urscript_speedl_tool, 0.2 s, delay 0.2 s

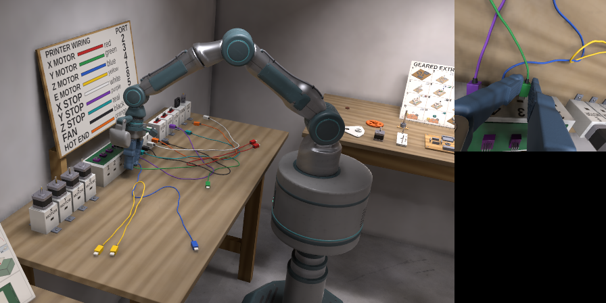R -285 814 1528, -8 98 -19, -32 -20 -93, 14. Base. Camera 1701, 3 43 90, 100 -7 0

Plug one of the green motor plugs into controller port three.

speedl(in_tool([-0.019, 0.001, -0.002, 0.16, -0.03, -0.01]), a=5)
rq_move(255)
set_base([0.000, 0.000, 0.00])
